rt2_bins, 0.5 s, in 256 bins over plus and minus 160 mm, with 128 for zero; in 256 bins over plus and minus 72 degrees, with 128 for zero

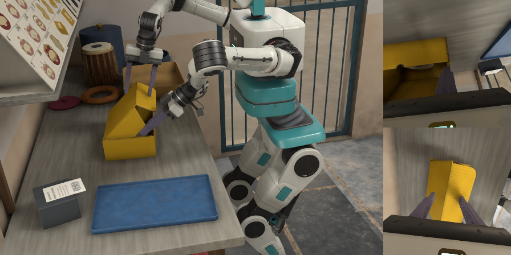R 518 2 205, 26 -1 -96, -96 1 -26, 74. L 516 130 100, 78 -1 -63, 2 100 1, 0. Base. Camera 503 1495 803, -10 -88 -46, -99 15 -6

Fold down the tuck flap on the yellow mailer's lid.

0 139 128 129 128 128 128 107 128 128 128 128 128 128 255 128 128 128
